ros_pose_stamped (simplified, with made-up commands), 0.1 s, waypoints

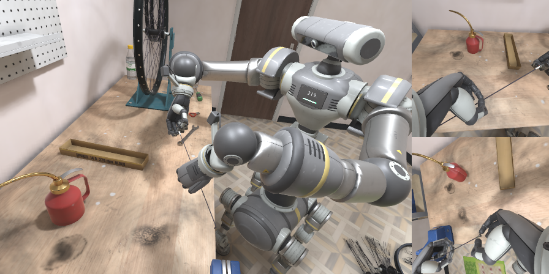R 600 -173 1090, 35 89 -30, 25 -40 -88, 5, tips 14 27 91, 15 52 92, 5 36 62, -8 33 56, -18 33 50. L 645 -54 1045, -59 -32 -74, -79 42 45, 0, tips 15 -33 91, 16 -43 92, 6 -37 57, -8 -34 51, -18 -34 47. Camera 938 215 1413, -64 -55 -54, -71 69 13
right_pose: {position: {x: 0.6002, y: -0.1726, z: 1.0898}, orientation: {x: -0.806, y: -0.007, z: -0.219, w: 0.550}}
right_gripper: {position: 0.0048}
right_thumb: {thumb_x: 0.0143, thumb_y: 0.0266, thumb_z: 0.0905}
right_index: {index_x: 0.0148, index_y: 0.0518, index_z: 0.0921}
right_middle: {middle_x: 0.0053, middle_y: 0.0361, middle_z: 0.0616}
right_ring: {ring_x: -0.0080, ring_y: 0.0335, ring_z: 0.0558}
right_little: {little_x: -0.0177, little_y: 0.0330, little_z: 0.0502}
left_pose: {position: {x: 0.6445, y: -0.0542, z: 1.0453}, orientation: {x: 0.538, y: -0.762, z: -0.042, w: 0.357}}
left_gripper: {position: 0.0000}
left_thumb: {thumb_x: 0.0145, thumb_y: -0.0332, thumb_z: 0.0905}
left_index: {index_x: 0.0159, index_y: -0.0430, index_z: 0.0917}
left_middle: {middle_x: 0.0055, middle_y: -0.0366, middle_z: 0.0574}
left_ring: {ring_x: -0.0082, ring_y: -0.0344, ring_z: 0.0509}
left_little: {little_x: -0.0181, little_y: -0.0339, little_z: 0.0465}

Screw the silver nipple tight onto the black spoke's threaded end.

right_pose: {position: {x: 0.6028, y: -0.1749, z: 1.0894}, orientation: {x: -0.729, y: -0.348, z: -0.428, w: 0.405}}
right_gripper: {position: 0.0052}
right_thumb: {thumb_x: 0.0144, thumb_y: 0.0262, thumb_z: 0.0906}
right_index: {index_x: 0.0148, index_y: 0.0510, index_z: 0.0920}
right_middle: {middle_x: 0.0052, middle_y: 0.0360, middle_z: 0.0611}
right_little: {little_x: -0.0174, little_y: 0.0329, little_z: 0.0500}
left_pose: {position: {x: 0.6444, y: -0.0548, z: 1.0458}, orientation: {x: 0.538, y: -0.764, z: -0.041, w: 0.353}}
left_thumb: {thumb_x: 0.0153, thumb_y: -0.0360, thumb_z: 0.0893}
left_index: {index_x: 0.0168, index_y: -0.0399, index_z: 0.0896}
left_ring: {ring_x: -0.0083, ring_y: -0.0346, ring_z: 0.0511}
left_little: {little_x: -0.0179, little_y: -0.0339, little_z: 0.0465}
